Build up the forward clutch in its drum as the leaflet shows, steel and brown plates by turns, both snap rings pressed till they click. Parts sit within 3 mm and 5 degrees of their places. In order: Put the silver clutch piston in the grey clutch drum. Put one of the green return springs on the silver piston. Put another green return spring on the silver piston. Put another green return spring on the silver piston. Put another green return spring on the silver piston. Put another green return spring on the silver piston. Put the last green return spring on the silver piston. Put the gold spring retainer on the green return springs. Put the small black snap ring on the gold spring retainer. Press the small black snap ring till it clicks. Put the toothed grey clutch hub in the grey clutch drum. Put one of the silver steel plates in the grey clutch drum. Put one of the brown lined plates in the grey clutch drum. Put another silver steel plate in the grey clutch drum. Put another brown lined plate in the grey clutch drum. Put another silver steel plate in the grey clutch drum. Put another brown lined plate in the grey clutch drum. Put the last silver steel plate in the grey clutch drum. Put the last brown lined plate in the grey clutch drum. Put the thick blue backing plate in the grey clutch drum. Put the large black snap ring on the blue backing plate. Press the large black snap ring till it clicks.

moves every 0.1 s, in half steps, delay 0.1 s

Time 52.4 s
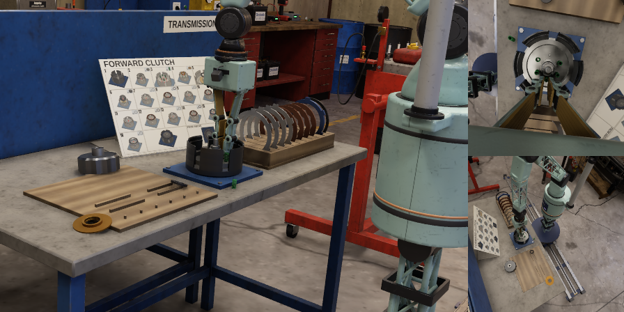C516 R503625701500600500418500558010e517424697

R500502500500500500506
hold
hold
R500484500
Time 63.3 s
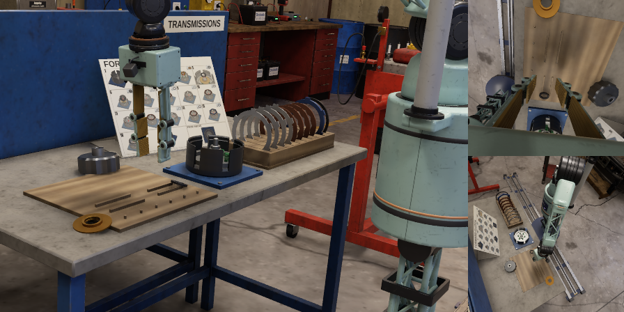C516 R458613622508599510419501558055e513431631

R450520405503500500500
R450522405501500502500
R450524405500500500500
R450526405500500500500
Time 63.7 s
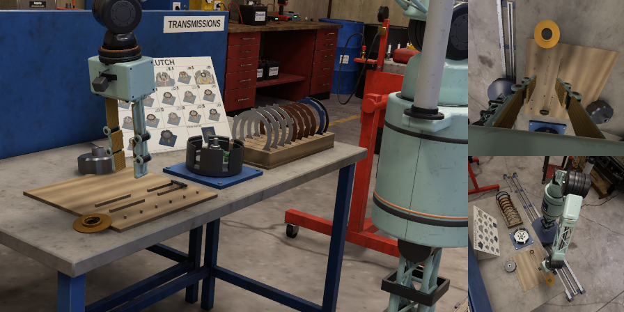C516 R448617602510599513419501559055e508444618

R450530408501500502500
R456534416501500502500
R461540430
R474538455
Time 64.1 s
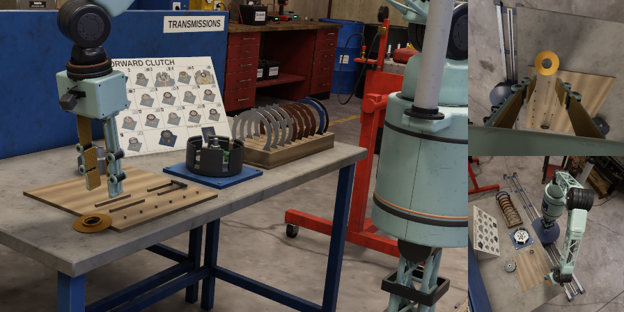C516 R437624581512598515419501559055e504460606

R487532479
R496518495
R498508501
hold
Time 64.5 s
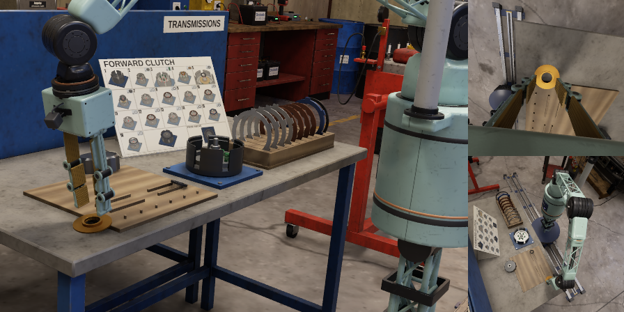C516 R435629578511598515419500559055e503464604

hold
R500500500
hold
R500504500
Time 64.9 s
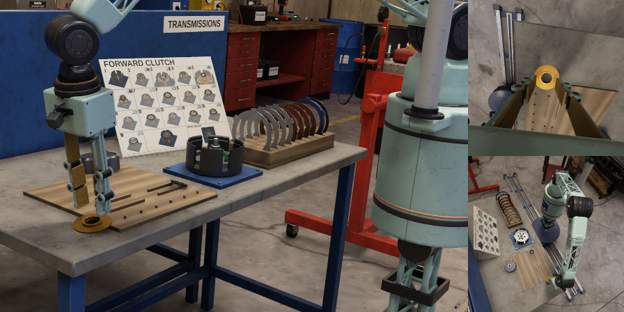C516 R435628579510598514419500559055e503463604

R500518500
R498532501
R498534501
R501526502
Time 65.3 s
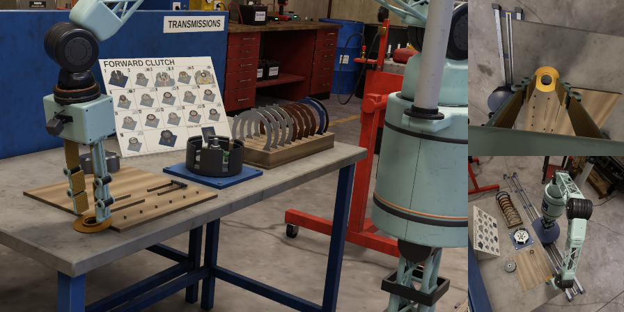C516 R435634579511598514419500559055e501467604

R503514500
R500504500
hold
R500498500500500500478
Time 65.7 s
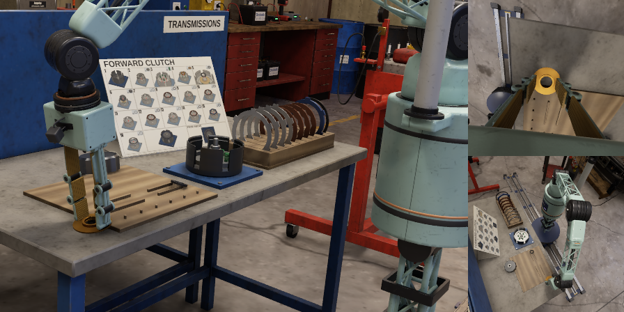C516 R435635579510598514419500559055e501468604

hold
R500500500
hold
hold
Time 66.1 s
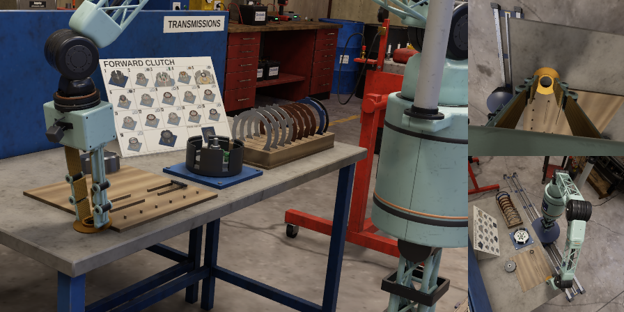C516 R435635579510598514419500559042e501468604

hold
R501496502
R504478509
R512456523
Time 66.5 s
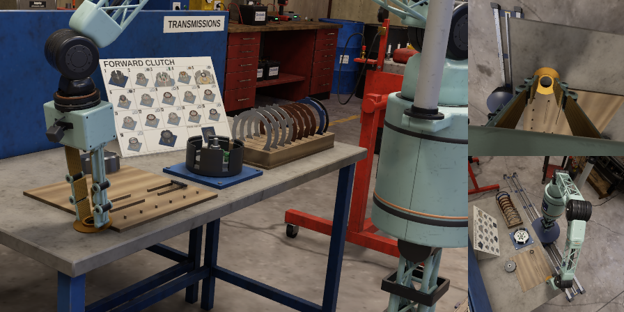C516 R436634579510598514419500559042e501466604

R529448553498504501500
R544456580498508501500
R550464595497512500500
R551470597497514500500
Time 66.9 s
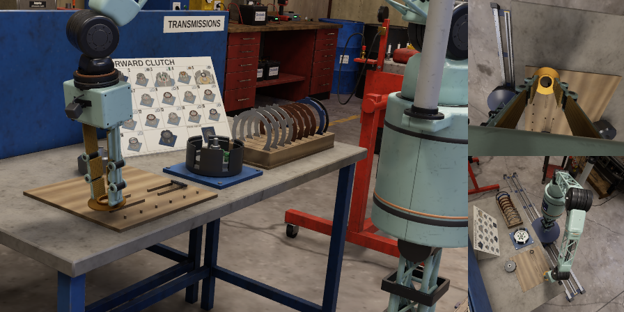C516 R444624594508599511422499563042e506450614

R552474598500514500500
R555476599500516500500
R554476597500516500500
R552478598500516500500
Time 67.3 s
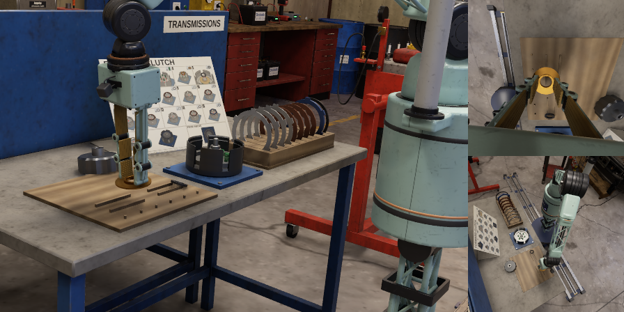C516 R455619615506599508429499571042e510436628

R551478597500516500500
R552480598500516500500
R552480598500516500500
R552478598500516500500
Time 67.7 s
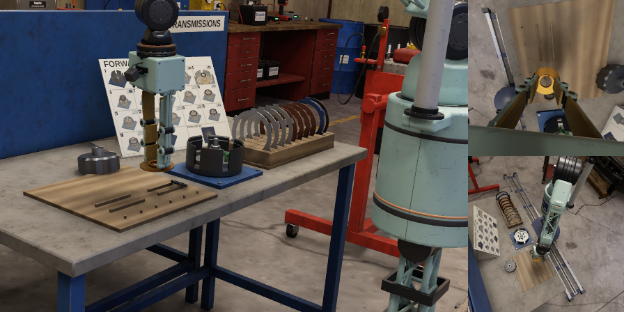C516 R468615638504600505439499579042e515425643

R553478595500516500500
R554480597500516500500
R552480598500516500500
R553480600498516501500
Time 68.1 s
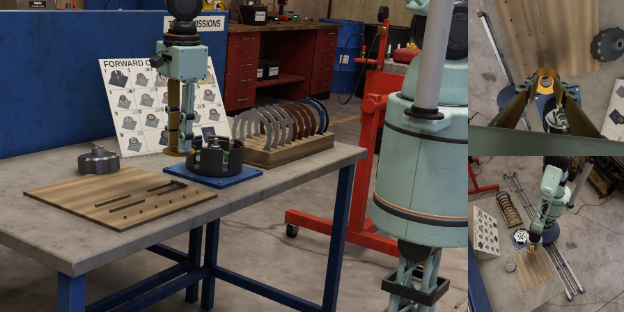C516 R479610659502600502449499586042e520417659

R552480598498516501500
R552484598500516500500
R551488599500514500500
R551496597500512500500
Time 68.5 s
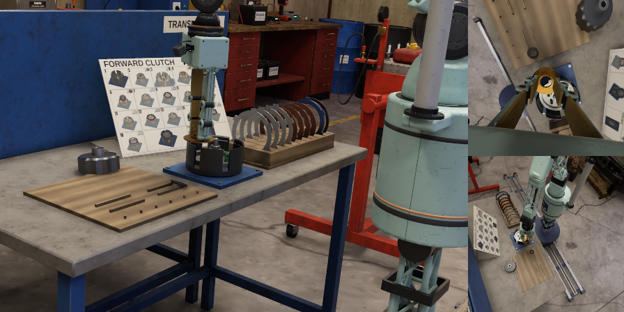C516 R489607677500600499458501591042e526411676

R547510587502508499500
R539526573502506499500
R521536542
R508534514
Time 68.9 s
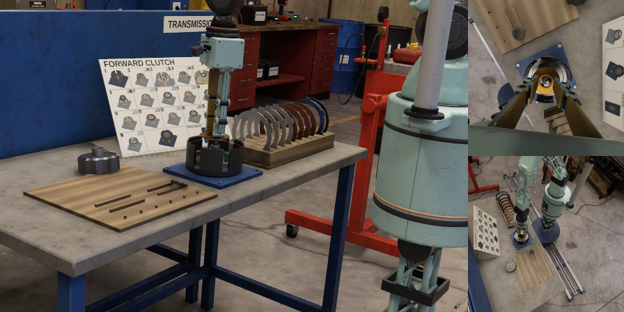C516 R497612692500600498462502593042e526413689

R500522500
hold
R499500498
hold
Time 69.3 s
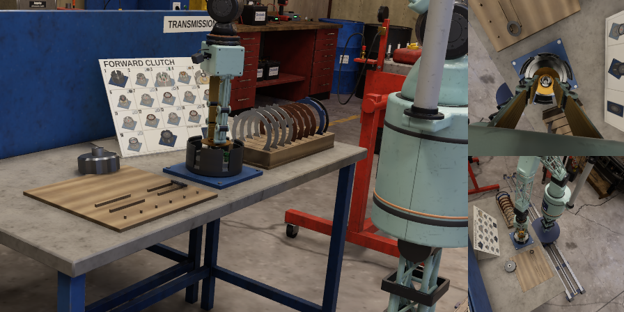C516 R497614692500600499462501592042e523415688

hold
hold
R500504500
R500510500
R500514500
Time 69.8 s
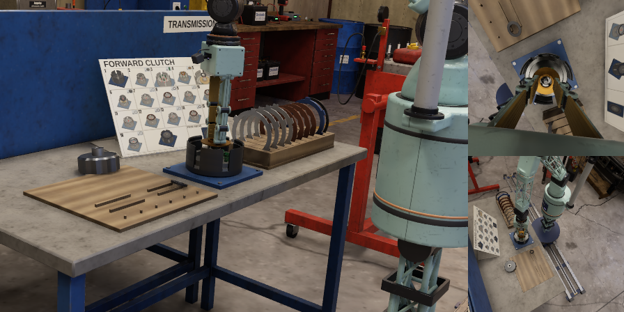C516 R497615692500600499462501593042e522416688

R500514500
R500514500
R500516500
R500516500
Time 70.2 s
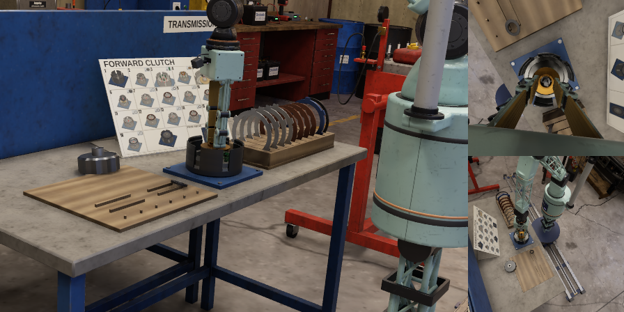C516 R497619692500600499462501593042e520419689

R500514500
R500506500501500502500
hold
hold
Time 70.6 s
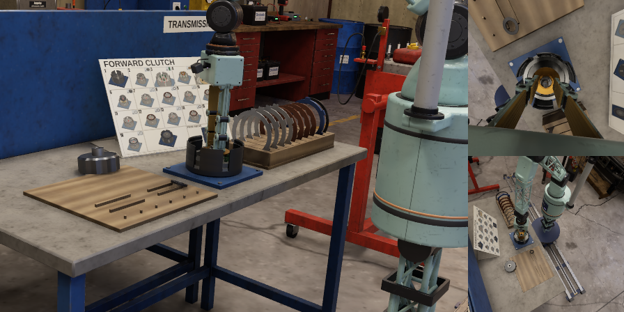C516 R497621692500600500462500592042e518420689

hold
R500500500499500498510
R500500500500500500509
hold
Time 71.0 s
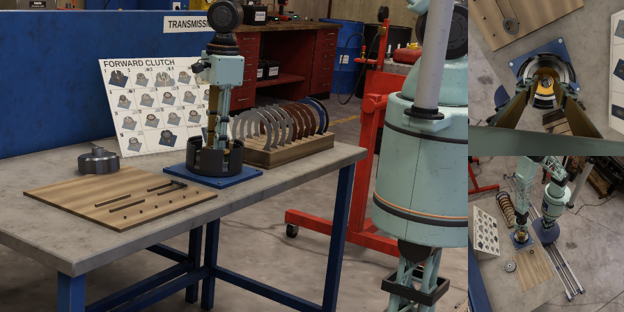C516 R497621692500600500462500593042e518420689

hold
R500496500
R499474498
R498448494498500501503
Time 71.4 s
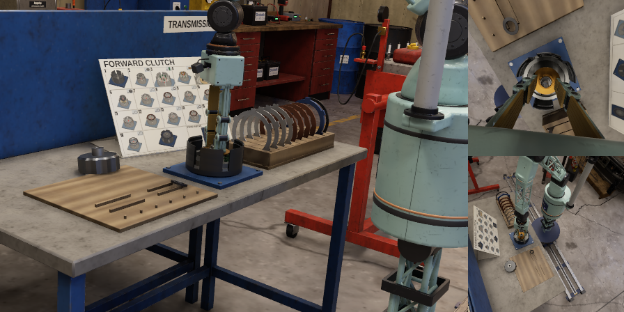C516 R497620692500600500462500593051e520418689

R489438478496498505500
R480442463493496508500
R478452454492494509500
R477472455492494509500
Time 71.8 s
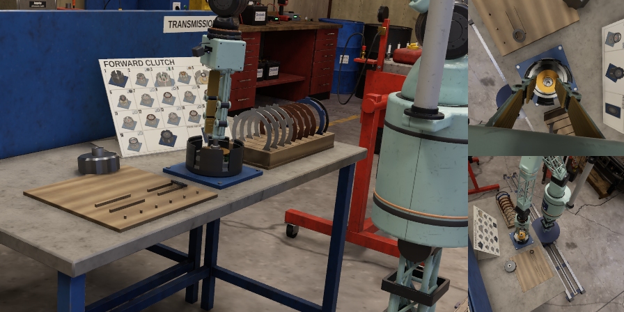C516 R494608687496600497460501592054e530409684

R475492456493496508500
R474500455492496506500
R477498455492496506500
R479500458492496506500
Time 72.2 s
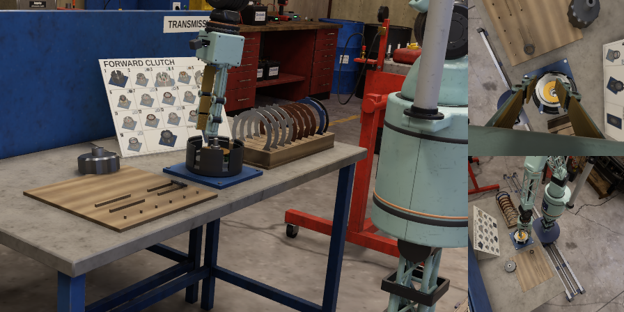C516 R490606677491599493457503590054e529408680

R479506461492498506500
R480508465493498508500
R481508467493498508500
R481508467492496506500
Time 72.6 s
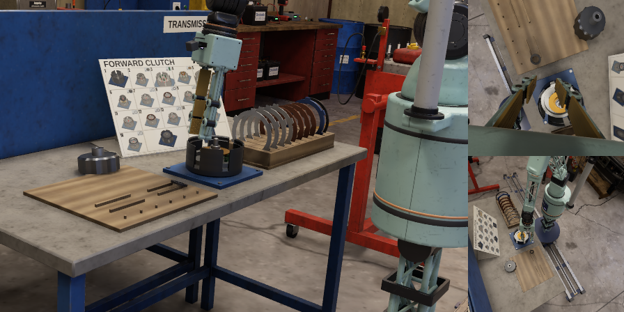C516 R486608669487598489455504589054e527411676

R481510467492496506500
R480514465493496508500
R480520463493496508500
R480522463493496508500
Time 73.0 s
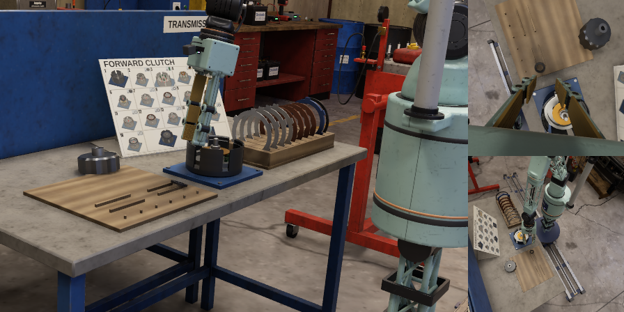C516 R482611662483597484453506588054e523414674

R481522464493498508500
R480534463493498508500
R480556463492496509500
R483562470493496508500
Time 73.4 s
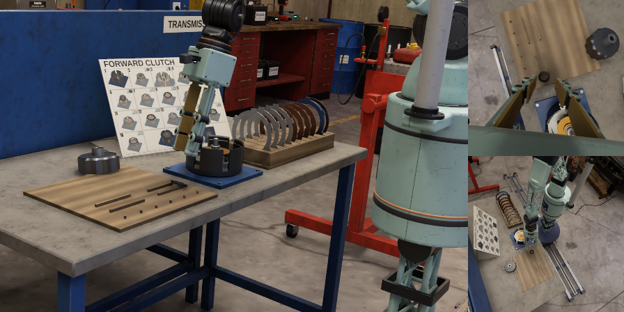C516 R478617654479596480450507587054e515422670

R491550484495498506500
R499528496
R501512502
hold
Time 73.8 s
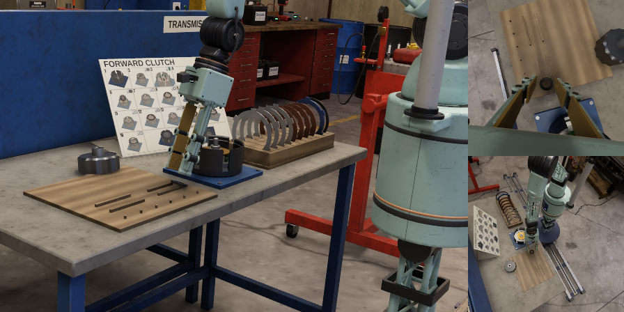C516 R476627651476594477449508586054e508430670

R500500500
hold
hold
hold
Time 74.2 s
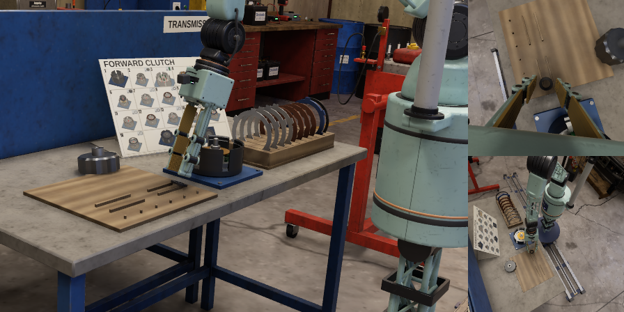C516 R476627651476594477449508586054e508430670

R500516500
R500532500498500501500
R500536500
R501526502
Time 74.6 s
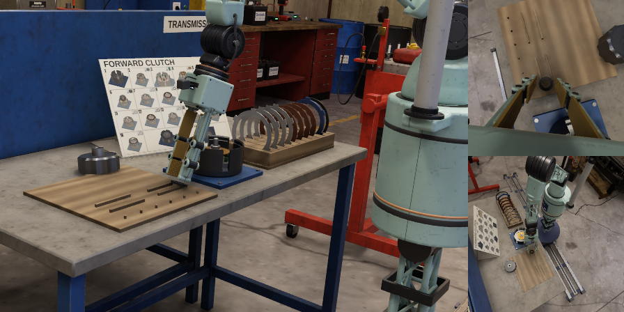C516 R476633651476594476449509586054e504435671

R502512499
hold
hold
R500498500500500500480
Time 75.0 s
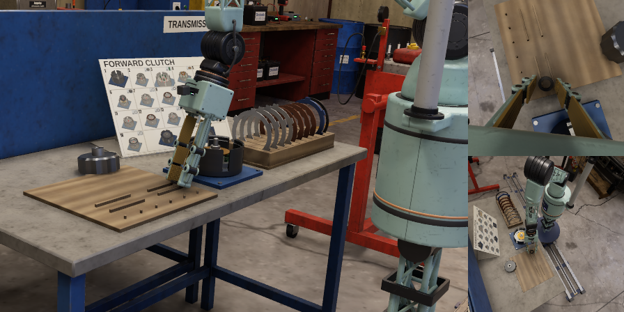C516 R477634651476594476449509586054e503436671

hold
hold
hold
hold
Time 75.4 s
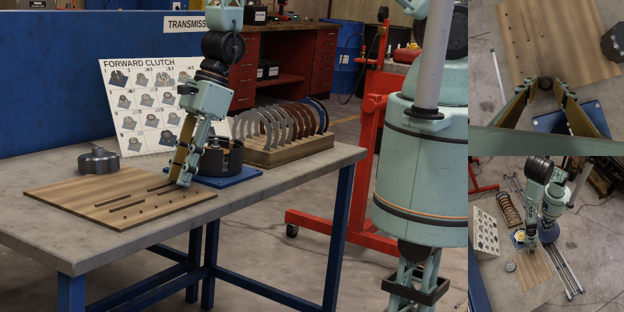C516 R476633651476594476449509586043e503436671

hold
R498496501
R500474503
R505448506502500499500
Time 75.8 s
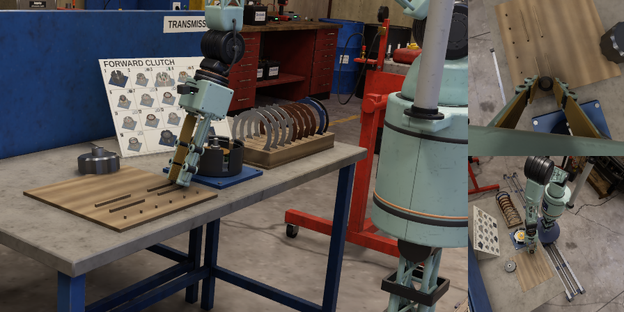C516 R476630651476594476449509586042e505434671

R511434519505502494500
R516434533507504490500
R518442539509504488500
R517458537508504491500
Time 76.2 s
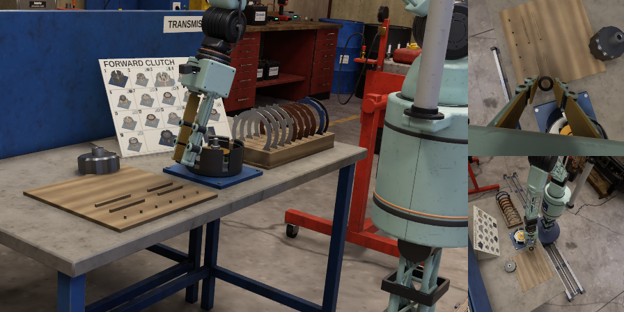C516 R479618656480596480451508587042e516420673

R514476532507504492500
R512484531505502494500
R514482529505502494500
R516480528505504494500
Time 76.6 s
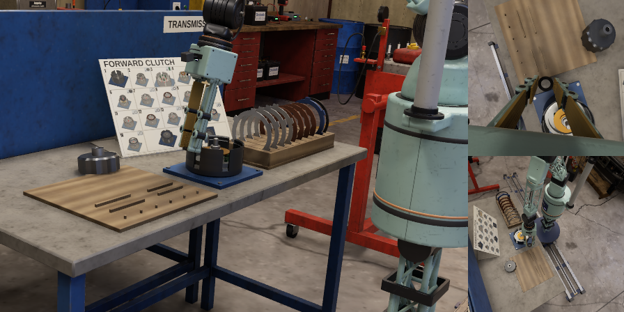C516 R482612664484597485454506588042e522415675

R514484529507504492500
R514486529505502494500
R515490527505502494500
R515490527506502495500
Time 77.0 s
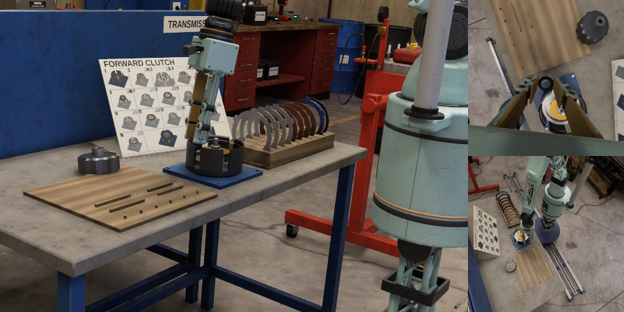C516 R485609669487598487456506589042e525412678

R515490527506502495500
R515490527505502494500
R516492528505502494500
R518494534505504494500
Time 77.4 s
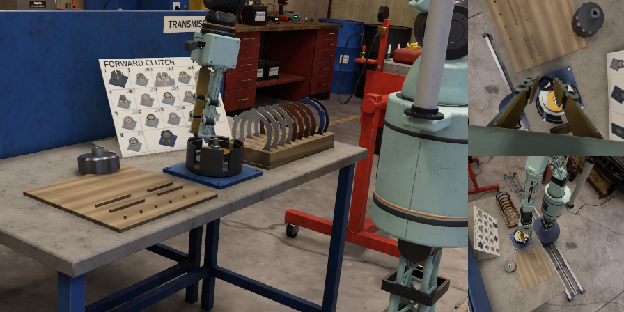C516 R488606676491599491457504590042e528409679

R521494539507504492500
R522494541507504492500
R522496541507504492500
R522502543508504491500
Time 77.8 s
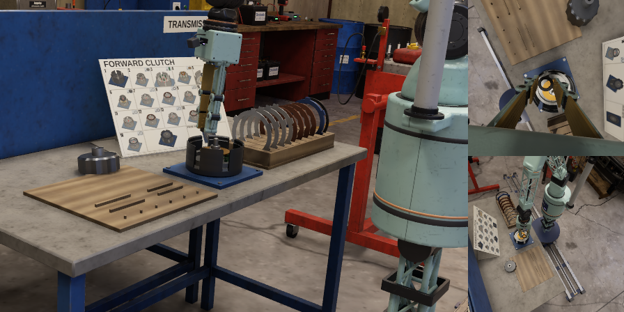C516 R492605683495600495460503592042e530408683

R522524546508502491500
R520546545508502491500
R514552529506502495500
R507538510
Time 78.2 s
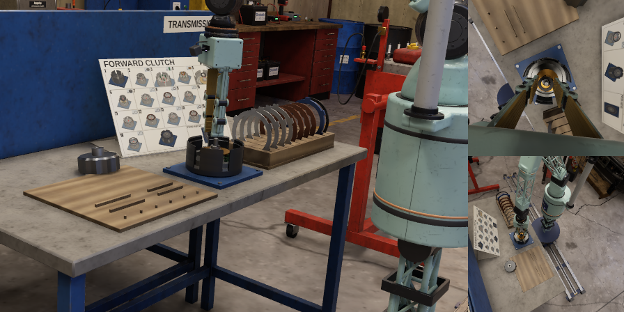C516 R495612692500600499462501592042e525413688

R502520499
R502508499
hold
R500500500
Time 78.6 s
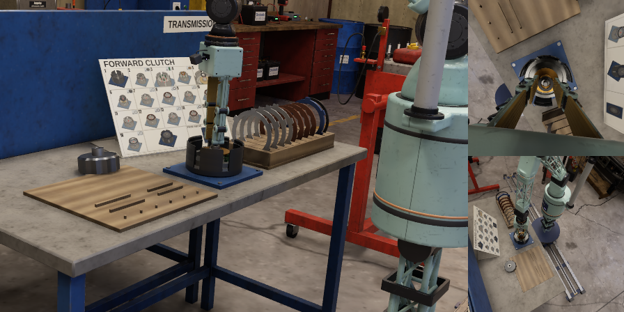C516 R496615692500600500461500592042e522416688

hold
hold
R500506500
R500510500498500501500
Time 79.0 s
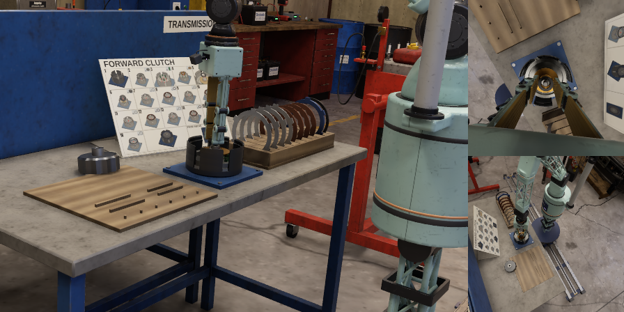C516 R496615692500600500461500592042e522416688

R497514500
R500512500
R500514500
R500512500
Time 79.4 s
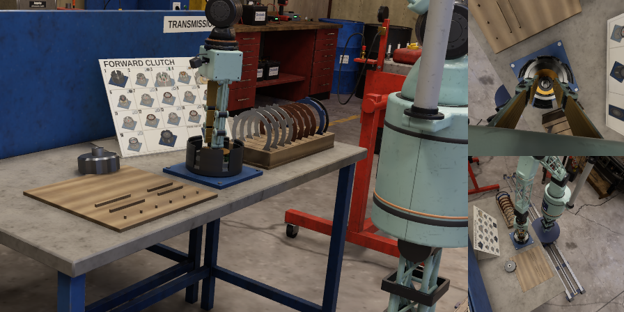C516 R495618692500600499462500592042e520418689

R500508500
hold
hold
hold
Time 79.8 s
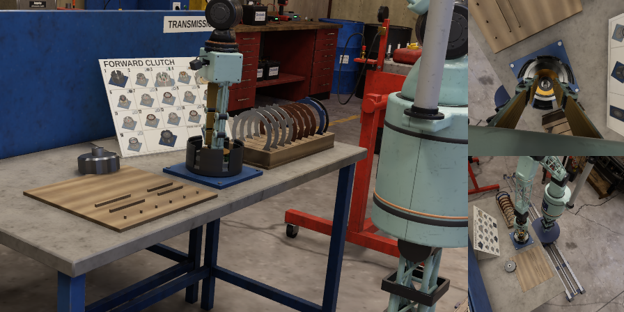C516 R495619692499600499461501592042e519419689

R500500500
hold
hold
hold
R500500500500500500510
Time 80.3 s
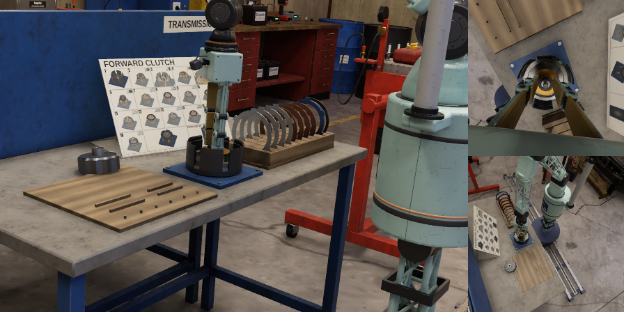C516 R495619692499600499461500592042e519419689

R500500500500500500508
hold
hold
hold
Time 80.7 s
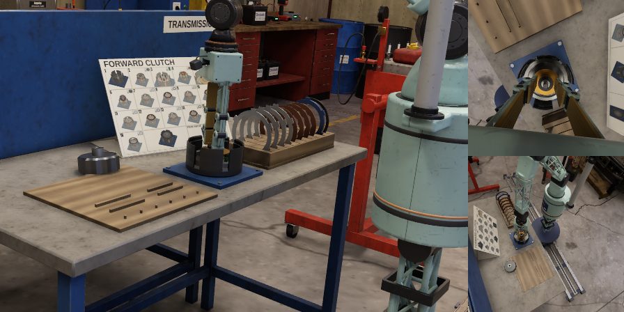C516 R495619692499600499461500592050e519419689

R503496500
R507492502502500499500
R507490502
R504494502
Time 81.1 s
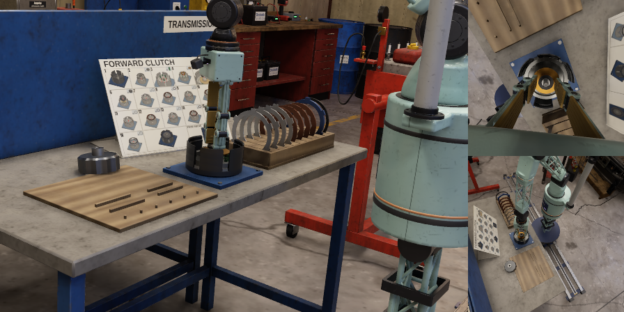C516 R497618692500600500462500592050e521418688

hold
R500500500
R499500498500500500478
hold
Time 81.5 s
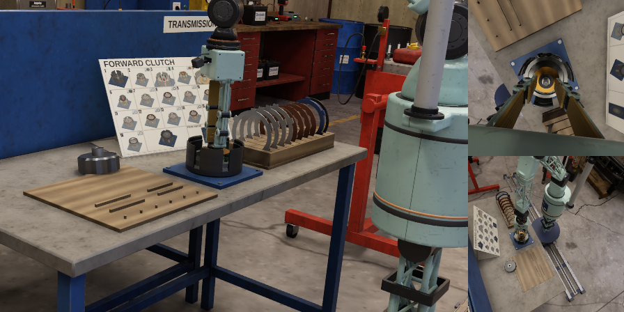C516 R497617692500600500462500592050e521417688

hold
hold
hold
hold
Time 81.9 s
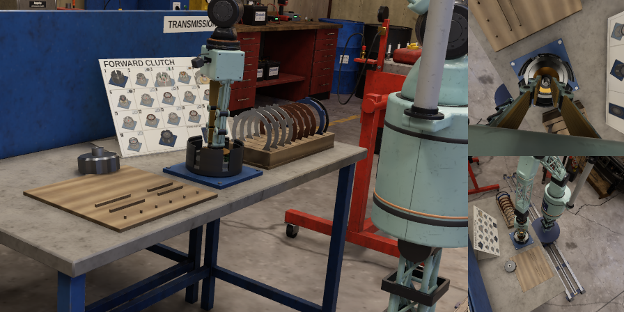C516 R497617692500600500462500592028e521417688

hold
R500504500
R500508500
R500510500
R500512500
R500518500
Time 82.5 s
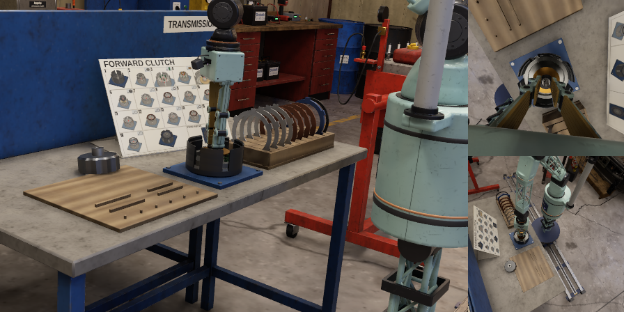C516 R497618692500600500462500592028e520418688

R500522500
R500528500
R500530500
hold
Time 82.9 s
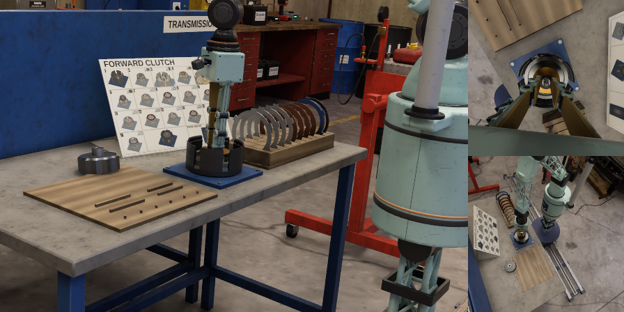C516 R497619692499600500462500592028e520418688

hold
R500490500500500500517
R492452499
R461438491499500498500
R424454484
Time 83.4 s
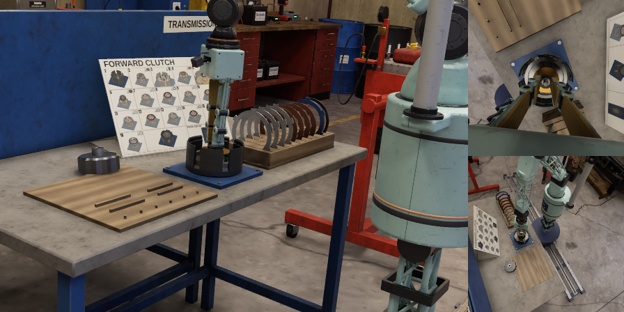C516 R495612692499600500462500592039e525413687

R396484480498500494500
R393492477495500494500
R391496476495500496500
R392502478495500496500
